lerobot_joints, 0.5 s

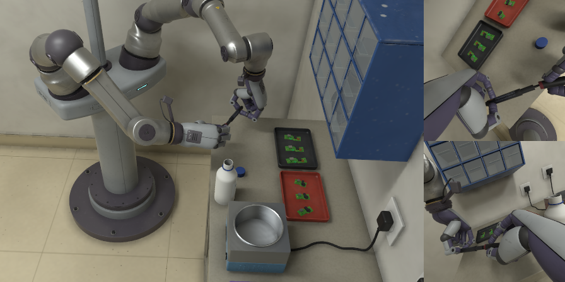R joints -2 50 93 -87 -43 98, 646 19 97, -16 85 -50, 94 28 18, 0, tips 16 37 137, 23 60 136, 6 37 99, -11 31 88. L joints -17 56 49 -22 84 54, 595 132 69, -54 -27 -80, -66 -46 59, 0, tips 17 -39 113, 24 -61 113, 5 -32 79, -11 -28 71. Camera 1283 -655 952, -51 50 -70, 67 74 5
{"right_j1.pos": -2.5, "right_j2.pos": 50.0, "right_j3.pos": 93.3, "right_j4.pos": -86.9, "right_j5.pos": -43.1, "right_j6.pos": 97.9, "right_grip.pos": 0, "right_thumb_x.pos": 16.0, "right_thumb_y.pos": 36.8, "right_thumb_z.pos": 137.4, "right_index_x.pos": 23.2, "right_index_y.pos": 59.6, "right_index_z.pos": 135.6, "right_middle_x.pos": 5.5, "right_middle_y.pos": 37.3, "right_middle_z.pos": 99.2, "right_ring_x.pos": -10.9, "right_ring_y.pos": 30.6, "right_ring_z.pos": 88.2, "left_j1.pos": -17.1, "left_j2.pos": 56.0, "left_j3.pos": 49.3, "left_j4.pos": -22.3, "left_j5.pos": 84.4, "left_j6.pos": 53.7, "left_grip.pos": 0, "left_thumb_x.pos": 17.2, "left_thumb_y.pos": -39.3, "left_thumb_z.pos": 113.2, "left_index_x.pos": 24.0, "left_index_y.pos": -60.8, "left_index_z.pos": 113.4, "left_middle_x.pos": 5.5, "left_middle_y.pos": -31.9, "left_middle_z.pos": 78.7, "left_ring_x.pos": -11.0, "left_ring_y.pos": -27.9, "left_ring_z.pos": 70.7}

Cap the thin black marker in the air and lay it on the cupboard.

{"right_j1.pos": -3.7, "right_j2.pos": 48.8, "right_j3.pos": 95.4, "right_j4.pos": -83.7, "right_j5.pos": -40.8, "right_j6.pos": 95.1, "right_grip.pos": 0, "right_thumb_x.pos": 17.8, "right_thumb_y.pos": 52.8, "right_thumb_z.pos": 132.7, "right_index_x.pos": 22.5, "right_index_y.pos": 51.9, "right_index_z.pos": 132.3, "right_middle_x.pos": 5.5, "right_middle_y.pos": 36.4, "right_middle_z.pos": 99.2, "right_ring_x.pos": -10.9, "right_ring_y.pos": 30.7, "right_ring_z.pos": 88.3, "left_j1.pos": -17.1, "left_j2.pos": 56.0, "left_j3.pos": 49.4, "left_j4.pos": -22.3, "left_j5.pos": 84.4, "left_j6.pos": 53.7, "left_grip.pos": 0, "left_thumb_x.pos": 18.5, "left_thumb_y.pos": -46.3, "left_thumb_z.pos": 108.5, "left_index_x.pos": 24.0, "left_index_y.pos": -52.6, "left_index_z.pos": 108.7, "left_middle_x.pos": 5.5, "left_middle_y.pos": -31.9, "left_middle_z.pos": 78.7, "left_ring_x.pos": -10.9, "left_ring_y.pos": -28.0, "left_ring_z.pos": 70.7}
